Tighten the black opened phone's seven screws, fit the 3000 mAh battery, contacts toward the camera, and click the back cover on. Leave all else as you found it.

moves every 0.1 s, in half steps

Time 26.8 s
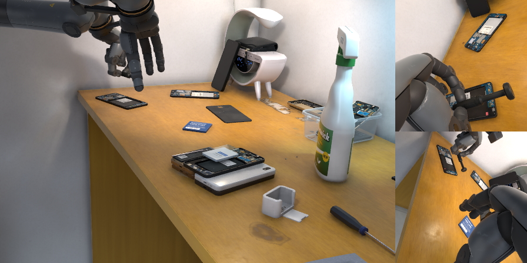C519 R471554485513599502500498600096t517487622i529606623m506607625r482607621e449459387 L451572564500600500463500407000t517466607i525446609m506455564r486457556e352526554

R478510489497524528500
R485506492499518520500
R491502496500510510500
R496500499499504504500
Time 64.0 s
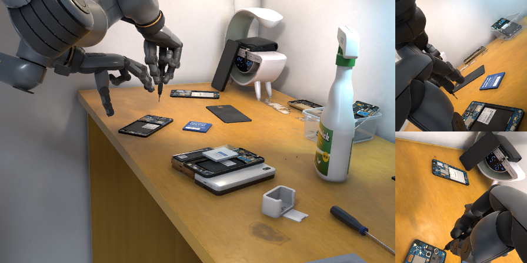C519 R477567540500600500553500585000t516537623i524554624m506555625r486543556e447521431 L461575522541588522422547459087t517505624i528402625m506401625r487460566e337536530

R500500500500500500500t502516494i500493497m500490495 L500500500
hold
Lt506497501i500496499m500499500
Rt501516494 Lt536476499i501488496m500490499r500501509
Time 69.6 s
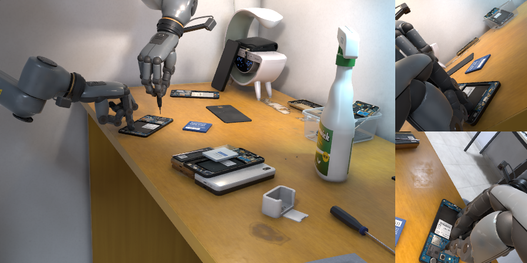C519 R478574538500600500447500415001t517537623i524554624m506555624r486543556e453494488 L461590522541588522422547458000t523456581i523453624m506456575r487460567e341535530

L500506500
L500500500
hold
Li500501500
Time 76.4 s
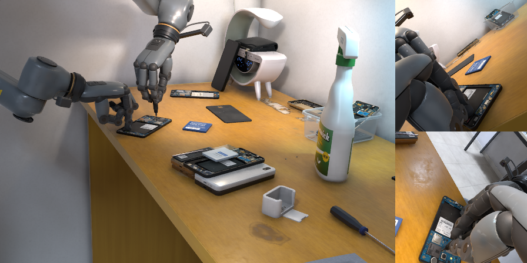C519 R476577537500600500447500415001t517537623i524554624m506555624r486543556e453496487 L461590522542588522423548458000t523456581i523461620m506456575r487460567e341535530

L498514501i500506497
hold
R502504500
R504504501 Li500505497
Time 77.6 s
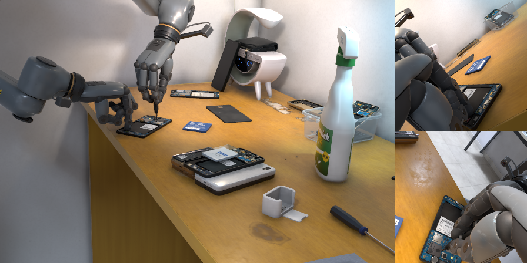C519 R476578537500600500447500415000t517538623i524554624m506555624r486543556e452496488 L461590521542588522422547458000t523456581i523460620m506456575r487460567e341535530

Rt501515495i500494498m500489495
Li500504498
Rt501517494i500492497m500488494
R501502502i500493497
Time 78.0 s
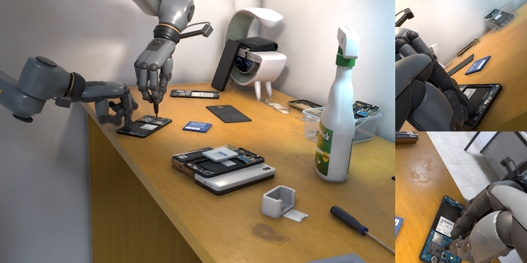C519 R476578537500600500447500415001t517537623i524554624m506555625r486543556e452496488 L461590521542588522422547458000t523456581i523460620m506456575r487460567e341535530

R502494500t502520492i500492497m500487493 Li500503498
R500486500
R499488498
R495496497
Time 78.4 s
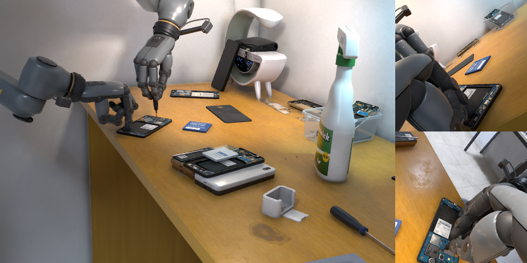C519 R476576537500600500447500415001t517538623i524554624m506555625r486543556e454496486 L461590521542588522422547458000t523456581i523460620m506456575r487460567e341535530

R494506499
R500510500
R502512500 Li500504498
R502510500
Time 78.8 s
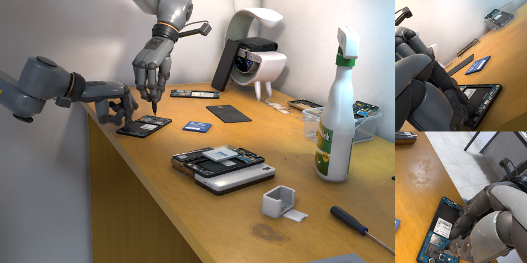C519 R475577536500600500447500415001t517538623i524554624m506555625r486543556e454496486 L461590521542588522422547458000t523456581i523461620m506456575r487460567e341535530

hold
R500506500t501520491i499490496
Rt502523490i499489495m500485491 Li500504498
hold
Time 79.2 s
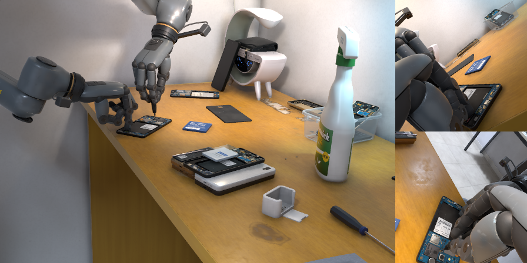C519 R475577536500600500447500415000t517538623i524554624m506555624r486543556e453496486 L461590521542588522422547458000t523456581i523460620m506456575r487460567e341535530

Rm500485492 Li500505498
hold
hold
Li500504497
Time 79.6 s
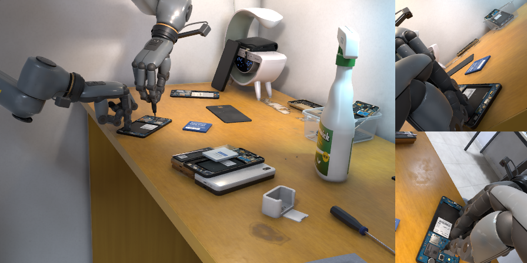C519 R475577536500600500447500415000t517538623i524554624m506555624r486543556e453496486 L461590521542588522422547458000t523457581i523460621m506456575r487460567e341535530

hold
Li500504498
hold
hold
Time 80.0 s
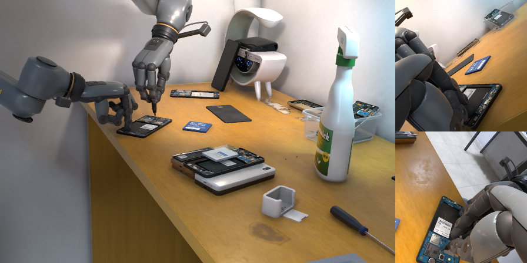C519 R475577536500600500447500415000t517538623i524554624m506555624r486543556e454496486 L461590521542588522422547458000t523456581i523460620m506456575r487460567e341535530

hold
hold
R501506502500530502500 Li500503498
R500506502500564502500
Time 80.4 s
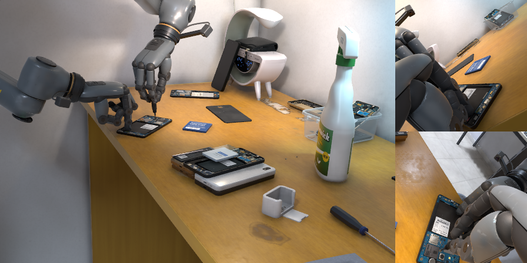C519 R475577537500600500435500424000t517538623i524554624m506555624r486543556e453496486 L461590521542588522422547458000t523456581i523460621m506456575r487460567e341535530

R498506500500592502500
R500506500500610500500
R500506500502618500500e541528405
R502506500501610502500
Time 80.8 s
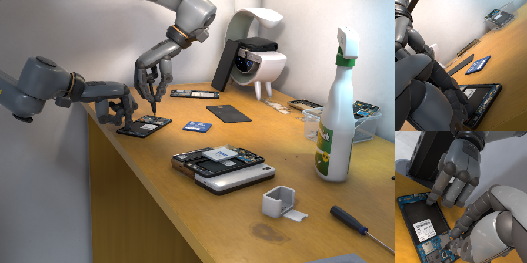C519 R474578537501600500400501492000t517538623i524554624m506555624r486543556e459500473 L461590521542588522423547458000t523456581i523460620m506456575r487460567e341535530

R502504500501570504500
R502504500500528502500
R501506502
Li500503498
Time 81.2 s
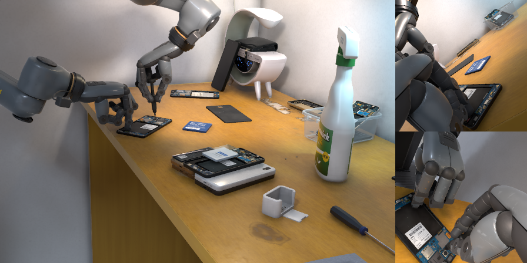C519 R474578537501600500401501513000t517538623i524554624m506555624r486543556e461503464 L461590521542588522422547458000t523456581i523460620m506456575r487460567e341535530

Li500504498
Ri499491496
hold
hold
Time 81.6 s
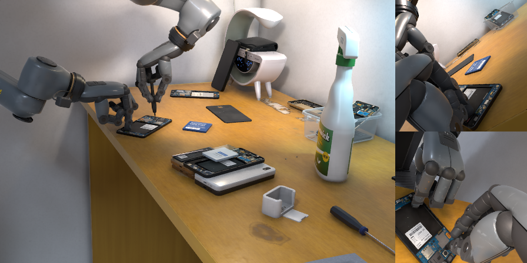C519 R474578537500600500401500513000t517538623i524554624m506555624r486543556e461503465 L461590521542588522422547458000t523456581i523460620m506456575r487460567e341535530

Li500504498
hold
hold
hold
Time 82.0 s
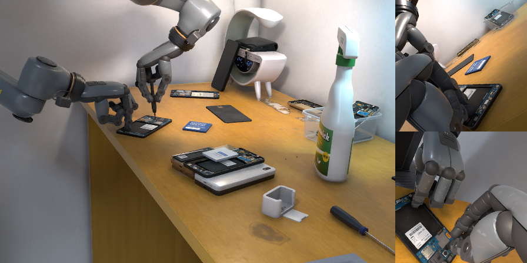C519 R474578537500600500401500513000t517538623i524554624m506555624r486543556e461503465 L461590521542588522422547458000t523456581i523460620m506456575r487460567e341535530

hold
R502506500500532502500
R503508503500566502500
R506508501500592500500
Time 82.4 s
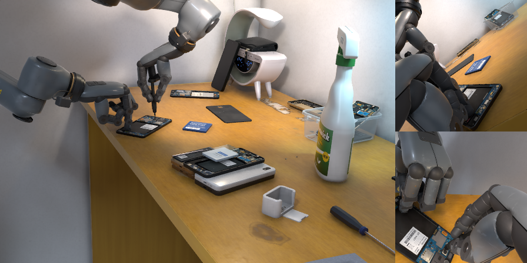C519 R474578538500600499410500543000t517538623i524554624m506555625r486543556e461505458 L461590521542588522422547458000t523456581i523461620m506456575r487460567e341535530

R504508501500606500500e493528389
R504508501502612500500
R504508501501608502500
R502506500503572503500
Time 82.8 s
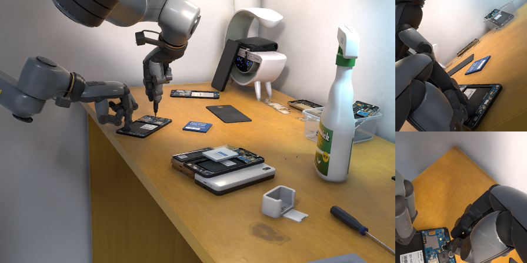C519 R475578538500600499458501591000t517538623i524554624m506555625r486543556e459510437 L461590521542588522422547458000t523456581i523460620m506456575r487460567e341535530

R500506502504530501500
L499514504
hold
hold
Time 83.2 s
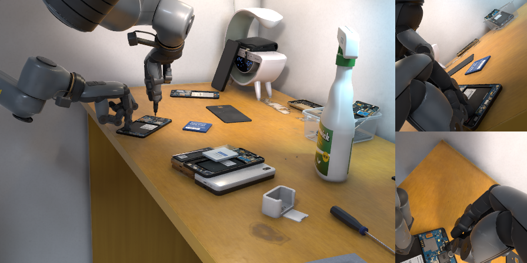C519 R475578539500600501471499596000t517538623i524554624m506555625r486543556e457512434 L461590521542588522422547458000t523456581i523461620m506456575r487460567e341535530

hold
hold
hold
hold
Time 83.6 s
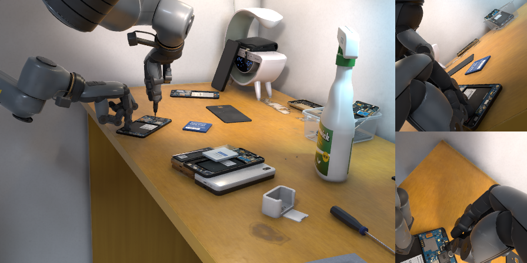C519 R475578539500600501471499596000t517538623i524554624m506555625r486543556e457512434 L461590521542588522422547458000t523456581i523461620m506456575r487460567e341535530

hold
hold
hold
R502494499t501522491m500484491
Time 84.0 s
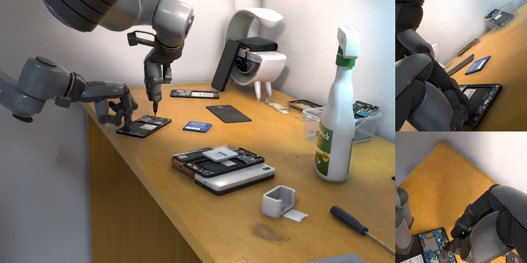C519 R475578539500600501470499596000t517538623i524554624m506555625r486543556e457512434 L461590521542588522422547458000t523456581i523461620m506456575r487460567e341535530

R502486499498496501500 Li500503498
R502486500498478500500t500519492i500492497m500486491
R500494500500452500500t500515494i500494498m500488493
R500498498500422500500
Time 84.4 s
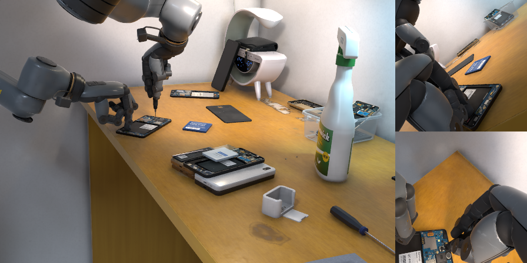C519 R475575538500600500454500589001t517538623i524554624m506555624r486543556e460509437 L461590521542588522422547458000t523456581i523461620m506456575r487460567e341535530

R502498500500400500500t501518493i500493497m500487492 Li500504498
R502496500500390500500t501520492i500491497m500486492
R502498500498388500500t501523490i499490496m500484491
R502500499498386500500
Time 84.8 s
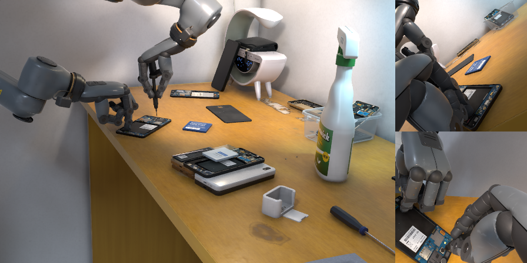C519 R475575538501600501405500532000t517538623i524554624m506555624r486543556e463503457 L461590521542588522422547458000t523456581i523461619m506456575r487460567e341535530

R502500499498386500500 Li500504498
R502502499498386500500
R504504499496388499500
R504504499497388497500
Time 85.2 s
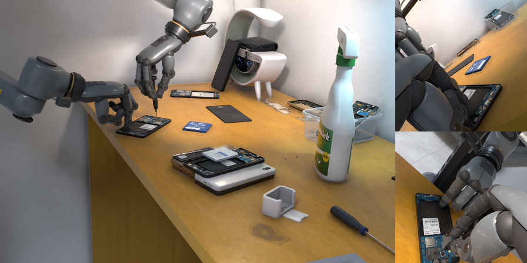C519 R475575537499600501418500443000t516538623i524554624m506555624r486543556e457497481 L461590521542588522422547458000t523456581i523461620m506456575r487460567e341535530

R504502499499394498500
R504502499499432498500
hold
hold
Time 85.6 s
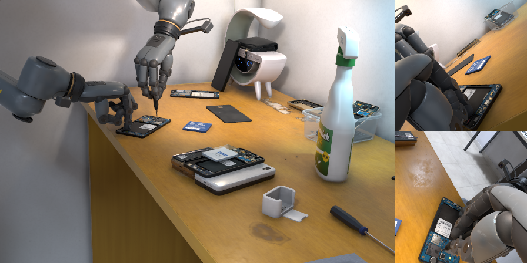C519 R476575537500600500447500415000t516538623i524554624m506555624r486543556e454496486 L461590521542588522422547458000t523456581i523461620m506456575r487460567e341535530

hold
hold
hold
Li500503498
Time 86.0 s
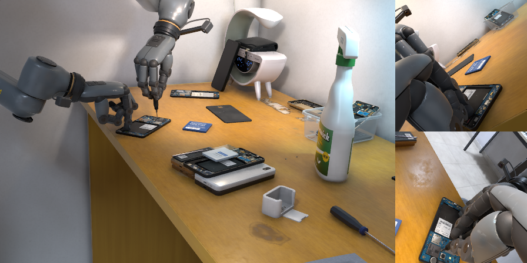C519 R476576537500600500447500415000t516538623i524554624m506555624r486543556e454496486 L461590521542588522422547458000t523456581i523461620m506456575r487460567e341535530

hold
hold
hold
hold
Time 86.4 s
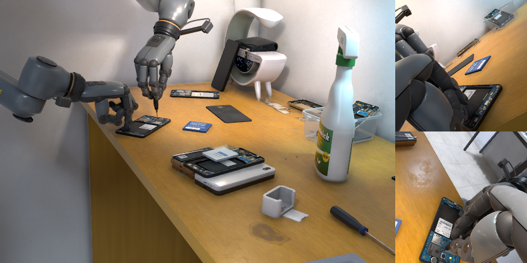C519 R476576537500600500447500415000t516538623i524554624m506555624r486543556e454496486 L461590521542588522422547458000t523456581i523462619m506456575r487460567e341535530

R499504498 Li500503499
R495506497 Li500504498
R495508497t503523490e505498497
R498508500
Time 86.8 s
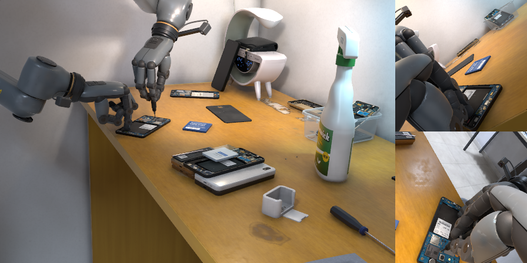C519 R475577536500600500447500415000t517538623i524554624m506555624r486543556e454496485 L461590521542588522422547458000t523456581i523462619m506456575r487460567e341535530

R500508500500498500500
R498508500
Rt501516494i500494498m500487493
Rt501515495m500488494
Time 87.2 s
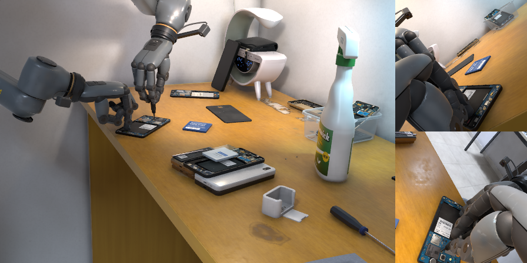C519 R474578536500600500447500415000t517538623i524554624m506555624r486543556e454496485 L461590521542588522422547458000t523456581i523462619m506456575r487460567e341535530

Li500503499
hold
hold
Li500503498
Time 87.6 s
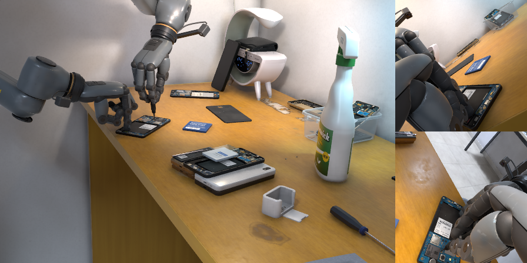C519 R474578536500600500447500415001t517537623i524554624m506555624r486543556e454496485 L461590521542588522422547458000t523457581i523461620m506456575r487460567e341535530

Li500503498
Li500502499
L499512504
hold
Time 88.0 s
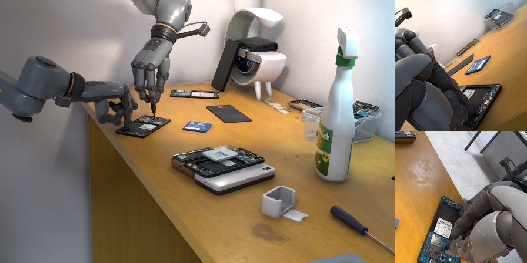C519 R474578536500600500447500415001t517537623i524554624m506555624r486543556e454496485 L461590521542588522422547458000t523456581i523461620m506456575r487460567e341535530

L499514504
Li500502499
R502500500 Li500501499
R502496500
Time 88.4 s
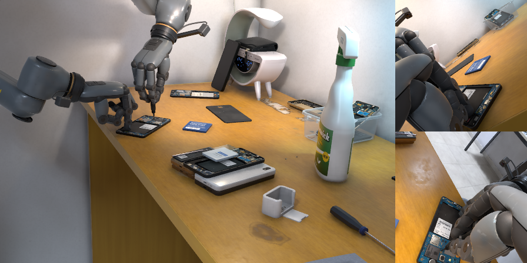C519 R474577536500600500447500415001t517537623i524554624m506555624r486543556e454496485 L461590521542588522422547458000t523456581i523461620m506456575r487460567e341535530

R502494500
R500496500
R500502500
R500506500 Li500502499
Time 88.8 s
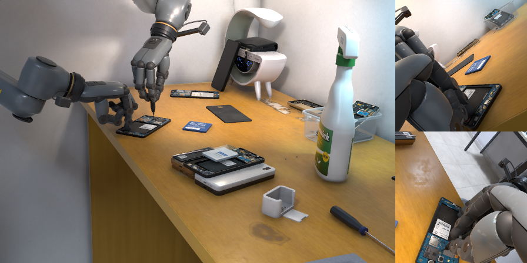C519 R474577536500600500447500415001t517537623i524554624m506555624r486543556e455496484 L461590521542588522422547458000t524456581i523460620m506456575r487460567e341535530

R501506502
R501506502 Li500503499
hold
hold
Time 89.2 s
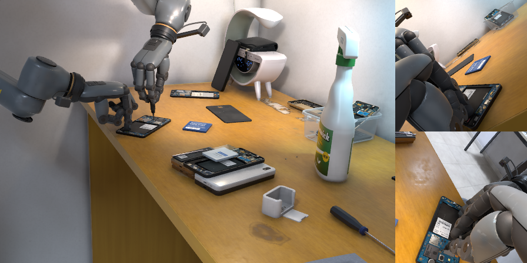C519 R474577536500600500447500415001t517537623i524554624m506555624r486543556e454496485 L461590521542588522422547458000t523456581i523461620m506456575r487460567e341535530

hold
hold
R502502500
hold
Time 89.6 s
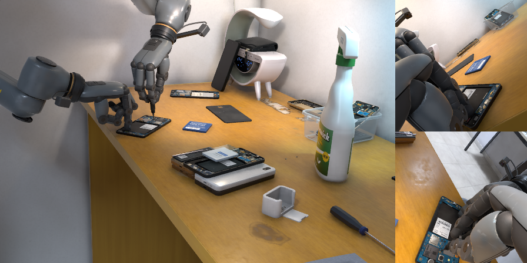C519 R474578536500600500447500415001t517537623i524554624m506555624r486543556e454496485 L461590521542588522422547458000t523456581i523460620m506456575r487460567e341535530

hold
Li500502498
Li500502499
hold
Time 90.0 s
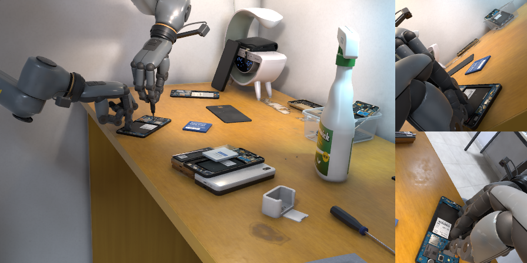C519 R474578536500600500447500415001t517537623i524554624m506555624r486543556e454496485 L461590521542588522422547458000t523456581i523460620m506456575r487460567e341535530

hold
R502500500 Li500503499
R502498500
R502496500 Li500503498
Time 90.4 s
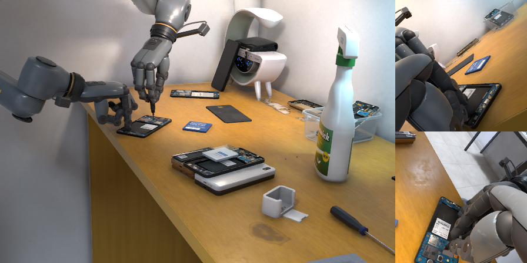C519 R474577536500600500447500415001t517537623i524554624m506555624r486543556e454496485 L461590521542588522422547458000t523457581i523459621m506456575r487460567e341535530

Li500503498
R502502500 Li500502498
R502506500
R501508502 Li500502499
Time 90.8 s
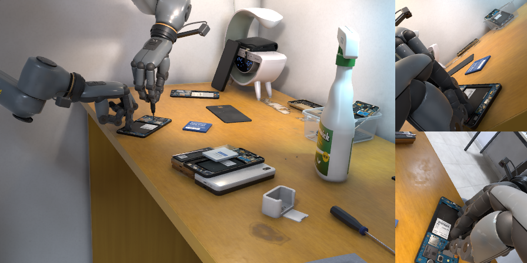C519 R474577536500600500447500415001t517537623i524554624m506555624r486543556e454496485 L461590522542588522422547458000t524456581i523459620m506456575r487460567e341535530

R501506502
Rt501517494 Li500503499
Rt501519492i500492497m500487493 Li500504498
Rt502522491i500491496m500486492 Li500505498
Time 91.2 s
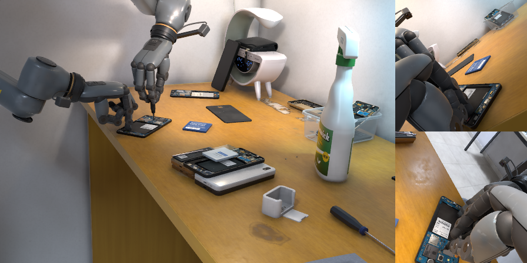C519 R474578536500600500447500415000t517538623i524554624m506555624r486543556e454496485 L461590521542588522422547458000t524456581i523459621m506456575r487460567e341535530

R500504500t502523490i499490496m500485492 Li500505497
hold
hold
R502504500 Li500505497
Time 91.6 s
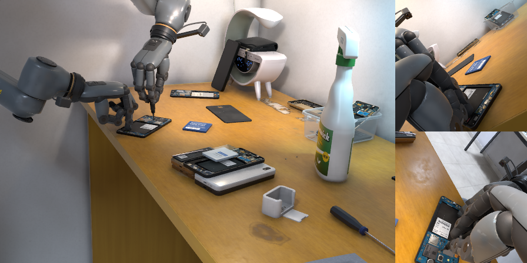C519 R474578536500600500447500415000t517538623i524554624m506555624r486543556e454496485 L461590522542588522423548458000t524456581i523460620m506456575r487460567e341535530

Li500506497
hold
hold
Li500506497
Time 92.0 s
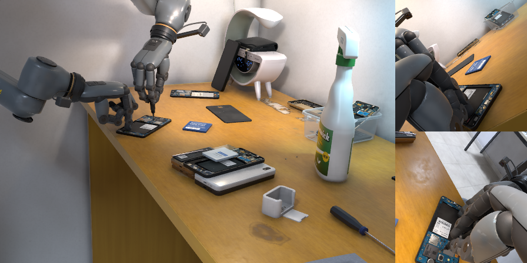C519 R474578536500600500447500415000t517538623i524554624m506555624r486543556e454496485 L461590522542588522423548458000t524456581i523460620m506456575r487460567e341535530

hold
hold
R502500500
R502496500
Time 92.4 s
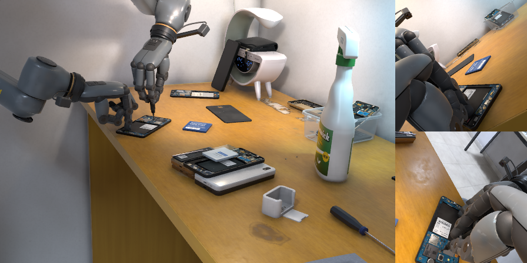C519 R474577536500600500447500415000t517538623i524554624m506555625r486543556e454496485 L461590522542588522423547458000t523456581i523461620m506456575r487460567e341535530

R502496500t501519492i500492497m500486492
R504498501t500515495i500494498m500488494
R504502501
R501506502
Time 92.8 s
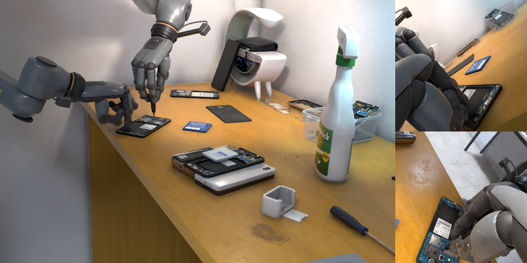C519 R474577536500600500447500415001t517537623i524554624m506555625r486543556e454496485 L461590522542588522422547458000t523456581i523461620m506456575r487460567e341535530

R500508502t501516494
Rt501517493m500488493
Rt501520492i500492497m500487493
R502506500t502522491i500491496m500485492
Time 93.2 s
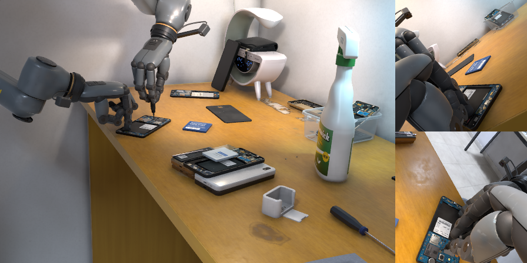C519 R474577537500600500447500415000t517538623i524554624m506555624r486543556e454496486 L461590522542588522423547458000t523456581i523461620m506456575r487460567e341535530

Rt502523490i499490496 Li500505497
R502506500
Rm500485491 Li500504498
hold
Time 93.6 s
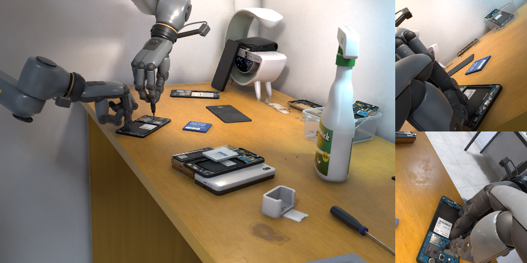C519 R474577537500600500447500415000t517538623i524554624m506555624r486543556e454496486 L461590522542588522423548458000t523456581i523461620m506456575r487460567e341535530

hold
hold
hold
hold
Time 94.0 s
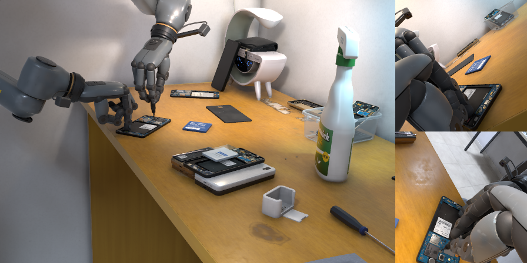C519 R474577537500600500447500415000t517538623i524554624m506555624r486543556e454496486 L461590522542588522422547458000t523456581i523460620m506456575r487460567e341535530

hold
hold
R500506500500530500500 Li500504498
R500508502500560500500
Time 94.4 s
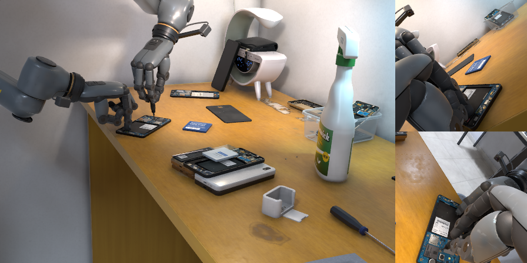C519 R474577537501600500436500423000t517538623i524554624m506555624r486543556e454496485 L461590522542588522422547458000t523456581i523460620m506456575r487460567e341535530

R500508500500584502500 Li500503498
R500508502501600502500
R501508502501608502500e536522420
R503506503500602502500e532522411
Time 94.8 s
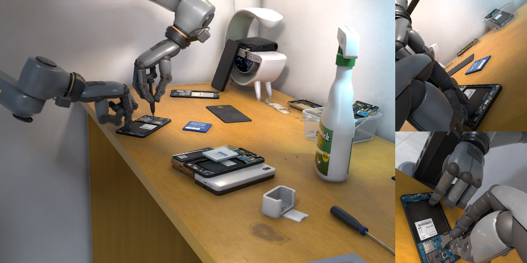C519 R474578537500600500401500484000t517538623i524554624m506555624r486543556e459499475 L461590522542588522423547458000t523456581i523460620m506456575r487460567e341535530

R502506500500564502500
R502506499501524502500 Li500504498
hold
R502506500500502500500
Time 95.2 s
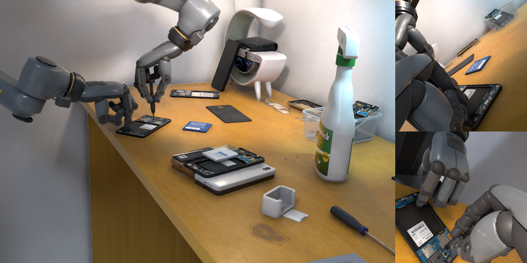C519 R474578537500600500400500503000t517538623i524554624m506555624r486543556e461502467 L461590522542588522422547458000t523456581i523460620m506456575r487460567e341535530

R502506500
Li500504498
hold
Li500505498
